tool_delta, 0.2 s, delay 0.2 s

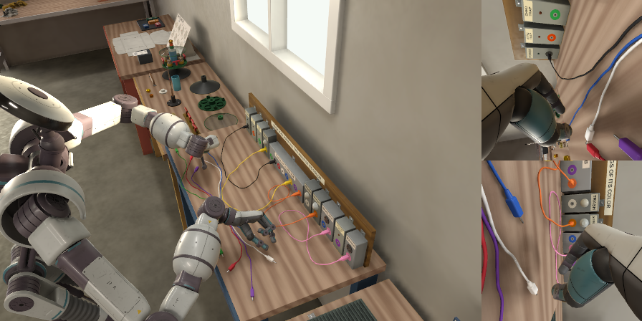R 28 1125 964, 57 63 -53, 70 -3 72, 10, tips 22 37 153, 23 80 155, 9 55 93. L -262 1126 1588, -47 63 61, -78 4 -63, 10, tips 21 -37 154, 23 -80 155, 9 -54 92. Base. Camera 1194, -4 61 79, 100 7 0

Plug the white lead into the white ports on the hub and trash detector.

R503492508503499502501t500500500i500500500m500500500 L497506510492500495501t500500499i501499500m500501500 B500500500
